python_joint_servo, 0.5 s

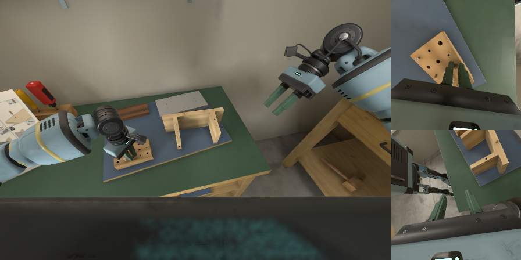R joints 76 48 -49 88 -69 103 -50, 450 -246 275, -24 56 -79, 97 11 -21, 45. L joints 64 52 -70 112 67 -90 -59, 397 258 62, 1 0 -100, -91 42 -1, 13. Torso joints 512. Base. Head 0 50. Camera 96 0 583, 64 0 -77, 0 -100 0
right.servo_j([1.330, 0.838, -0.852, 1.527, -1.202, 1.802, -0.867])
right.gripper.move(0.045)
left.servo_j([1.109, 0.906, -1.215, 1.949, 1.171, -1.569, -1.025])
left.gripper.move(0.013)
torso.move(0.512)
base.move(0.000, 0.000, 0.000)
head.move(-0.001, 0.873)

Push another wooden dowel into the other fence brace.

left.servo_j([1.137, 0.909, -1.196, 1.970, 1.203, -1.607, -1.014])
left.gripper.move(0.000)
